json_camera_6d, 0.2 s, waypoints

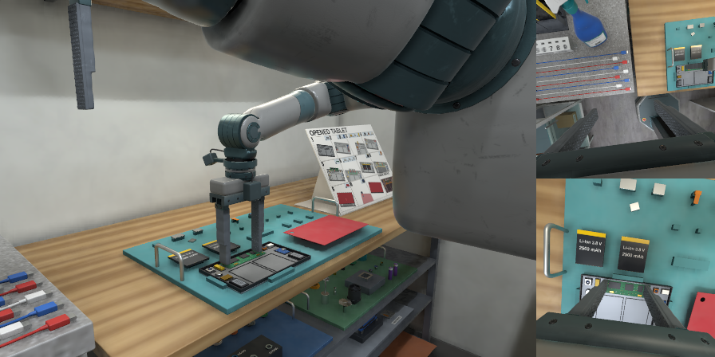R -57 158 800, 0 98 20, 68 -15 72, 82. L -270 -86 402, 0 98 20, 66 -15 74, 128. Base. Camera 345, 0 -98 -20
{"right": {"position": [-0.057, 0.158, 0.800], "rotation": [-0.731, -0.138, 0.669, 0.683, -0.145, 0.716], "gripper": 0.082}, "left": {"position": [-0.270, -0.086, 0.402], "rotation": [-0.752, -0.131, 0.646, 0.659, -0.147, 0.737], "gripper": 0.128}, "base": [0.000, 0.000, 0.000]}

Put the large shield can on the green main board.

{"right": {"position": [-0.059, 0.148, 0.799], "rotation": [-0.731, -0.140, 0.668, 0.683, -0.144, 0.716], "gripper": 0.082}, "left": {"position": [-0.270, -0.086, 0.402], "rotation": [-0.752, -0.132, 0.646, 0.659, -0.146, 0.738], "gripper": 0.128}, "base": [0.000, 0.000, 0.000]}
